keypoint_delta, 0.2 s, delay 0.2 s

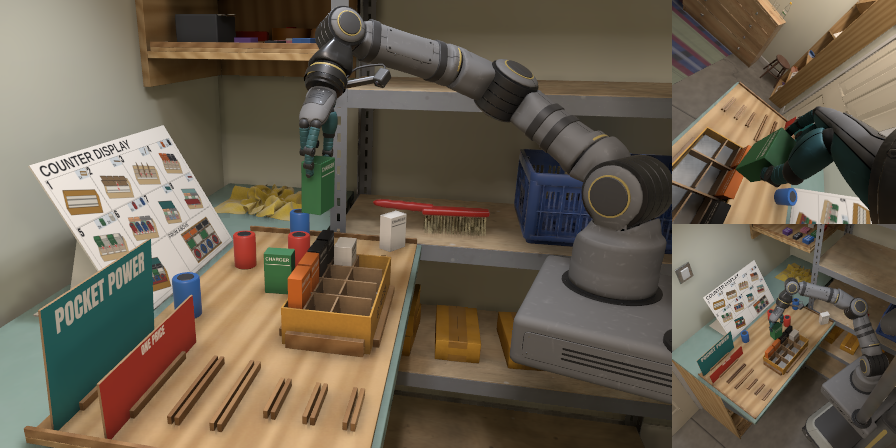R -26 187 826, -1 100 0, -40 0 -92, 31, tips 12 9 104, 13 67 105, 6 38 53. Base. Camera 461, 0 32 95, 100 -1 0

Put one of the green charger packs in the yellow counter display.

R509596459487500488514500511t501512499i501488498m500500500 B500500500
